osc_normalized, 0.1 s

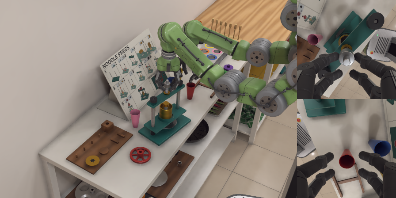R 482 -307 150, 0 0 -100, 82 -58 0, 45, tips 18 -31 146, 18 31 147, -18 31 147, -18 -31 147. L 550 -65 252, 0 0 -100, -99 -17 0, 25, tips 19 20 147, 18 -21 147, -18 -15 147, -18 14 147. Base. Camera 369 1242 1216, 15 -77 -62, -98 -20 1

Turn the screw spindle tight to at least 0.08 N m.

[0.000, 0.000, 0.000, 0.000, 0.000, 0.000, 0.28, 0.000, 0.000, 0.000, 0.000, 0.000, 0.000, 0.000, 0.000, 0.000, 0.000, 0.000, 0.000, 0.013, -0.002, -0.002, 0.001, 0.001, -0.160, 0.88, 0.000, -0.026, -0.009, 0.000, 0.032, -0.014, 0.000, 0.035, -0.012, 0.000, -0.033, -0.014, 0.000, 0.000, 0.000]
